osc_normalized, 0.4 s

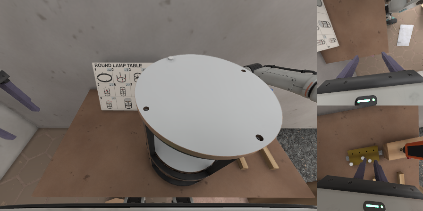R 602 -394 700, 13 -5 -99, -32 -95 0, 29. L 348 420 932, 0 0 -100, -100 4 0, 90. Base. Head 0 50. Camera 147 0 1243, 64 0 -77, 0 -100 0

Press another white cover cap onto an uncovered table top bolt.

[0.000, -0.009, -0.199, 0.002, 0.005, -0.012, 0.55, 0.000, 0.000, 0.000, 0.000, 0.000, 0.000, -0.40, 0.000, 0.000, 0.000, 0.000, 0.000]
